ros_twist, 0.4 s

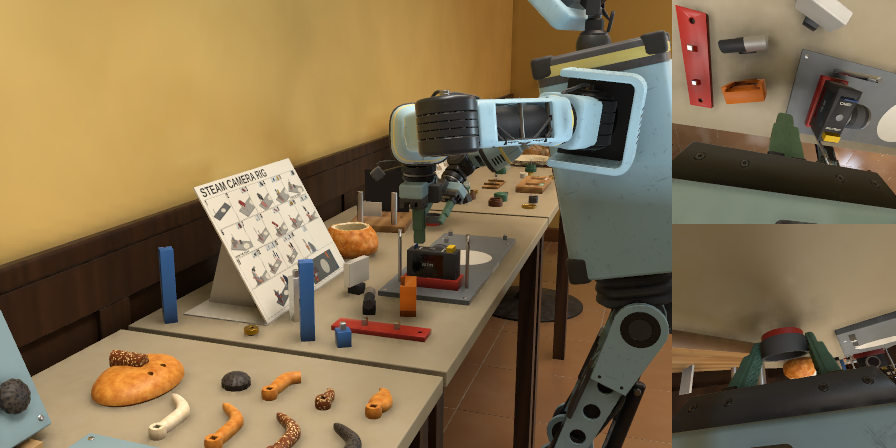R 508 -417 881, 23 67 -71, -95 32 0, 58. L 333 252 994, 0 -5 -100, 1 -100 5, 0. Base. Camera -139 1731 1376, 40 -89 -22, -91 -40 -2

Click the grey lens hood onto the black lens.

right_twist: {linear: {x: -0.018, y: 0.043, z: 0.151}, angular: {x: -0.07, y: -0.22, z: 0.24}}
right_gripper: {position: 0.048}
left_twist: {linear: {x: -0.003, y: -0.108, z: -0.097}, angular: {x: -0.57, y: -0.02, z: -0.04}}
left_gripper: {position: 0.000}
cmd_vel: {linear: {x: 0.000, y: 0.000}, angular: {z: 0.000}}
